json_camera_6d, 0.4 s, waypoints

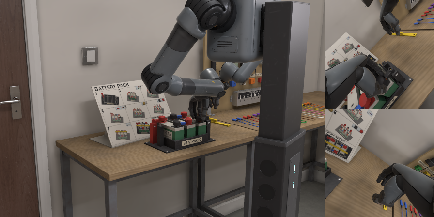R 259 -15 1930, 1 98 22, -51 -18 84, 34, tips 17 22 123, 26 73 124, 6 73 124, -15 73 121. L 176 37 1730, 0 98 22, 38 20 -90, 27, tips 17 -23 124, 25 -65 125, 6 -69 124, -14 -60 121. Base. Camera 538, 0 -98 -22
{"right": {"position": [0.259, -0.015, 1.930], "rotation": [-0.862, 0.123, -0.493, -0.507, -0.181, 0.843], "gripper": 0.034, "thumb": [0.017, 0.022, 0.123], "index": [0.026, 0.073, 0.124], "middle": [0.006, 0.073, 0.124], "ring": [-0.015, 0.073, 0.121]}, "left": {"position": [0.176, 0.037, 1.730], "rotation": [0.923, -0.085, 0.374, 0.384, 0.203, -0.901], "gripper": 0.027, "thumb": [0.017, -0.023, 0.124], "index": [0.025, -0.065, 0.125], "middle": [0.006, -0.069, 0.124], "ring": [-0.014, -0.060, 0.121]}, "base": [0.000, 0.000, 0.000]}

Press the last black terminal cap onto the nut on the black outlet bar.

{"right": {"position": [0.269, -0.012, 1.989], "rotation": [-1.000, 0.017, -0.020, -0.023, -0.222, 0.975], "gripper": 0.032, "thumb": [0.017, 0.022, 0.123], "index": [0.026, 0.072, 0.124], "middle": [0.006, 0.072, 0.124], "ring": [-0.015, 0.072, 0.121]}, "left": {"position": [0.162, 0.012, 1.719], "rotation": [0.925, -0.079, 0.371, 0.379, 0.215, -0.900], "gripper": 0.046, "thumb": [0.017, -0.016, 0.124], "index": [0.026, -0.078, 0.124], "middle": [0.006, -0.078, 0.124], "ring": [-0.015, -0.075, 0.121]}, "base": [0.000, 0.000, 0.000]}
